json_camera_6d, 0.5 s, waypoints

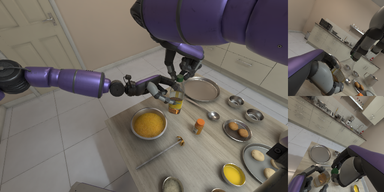R 176 -105 639, 7 70 71, 98 -18 8, 24, tips 20 57 217, 41 103 218, 11 112 219, -18 75 98, -39 73 89. L 180 -2 748, 85 52 -11, -48 65 -59, 68, tips 25 -34 217, 42 -129 219, 11 -128 219, -18 -75 98, -39 -73 89. Camera 679, -7 -69 -72
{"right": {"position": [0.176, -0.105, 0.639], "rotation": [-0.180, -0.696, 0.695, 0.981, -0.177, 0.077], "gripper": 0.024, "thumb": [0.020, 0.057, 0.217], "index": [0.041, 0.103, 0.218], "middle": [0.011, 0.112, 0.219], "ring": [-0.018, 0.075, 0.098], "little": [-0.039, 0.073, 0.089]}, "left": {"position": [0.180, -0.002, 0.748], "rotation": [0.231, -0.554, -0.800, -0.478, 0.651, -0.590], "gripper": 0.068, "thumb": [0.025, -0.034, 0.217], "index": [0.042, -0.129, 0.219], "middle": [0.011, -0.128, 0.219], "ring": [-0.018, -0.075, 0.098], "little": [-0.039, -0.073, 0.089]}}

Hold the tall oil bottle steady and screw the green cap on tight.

{"right": {"position": [0.176, -0.105, 0.638], "rotation": [-0.228, -0.690, 0.687, 0.972, -0.209, 0.112], "gripper": 0.028, "thumb": [0.020, 0.054, 0.217], "index": [0.041, 0.105, 0.218], "middle": [0.011, 0.114, 0.219], "ring": [-0.018, 0.075, 0.098], "little": [-0.039, 0.073, 0.090]}, "left": {"position": [0.180, -0.004, 0.750], "rotation": [0.232, -0.556, -0.798, -0.463, 0.658, -0.593], "gripper": 0.053, "thumb": [0.029, -0.055, 0.214], "index": [0.040, -0.116, 0.217], "middle": [0.011, -0.117, 0.216], "ring": [-0.018, -0.075, 0.098], "little": [-0.038, -0.073, 0.090]}}
